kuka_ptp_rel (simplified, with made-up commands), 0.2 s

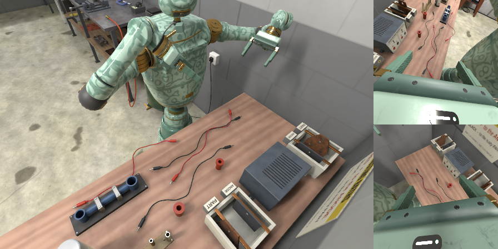R joints 96 61 -39 125 -105 104 -29, 377 -185 441, 47 57 -68, 87 -44 23, 110. L joints 69 62 -32 116 -86 94 -54, 391 187 363, 9 -81 -59, -99 -13 4, 110. Torso joints 400. Base. Camera 825 -581 842, -50 42 -76, 63 77 0

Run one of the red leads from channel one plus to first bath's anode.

R: PTP_REL {A1 -0.05, A2 0.32, A3 0.30, A4 0.25, A5 0.28, A6 -0.01, A7 0.04}
L: PTP_REL {A1 0.04, A2 0.06, A3 0.14, A4 0.41, A5 0.04, A6 -0.12, A7 0.40}
SET_base({forward 15.2, left 13.2, turn_left -0.45})
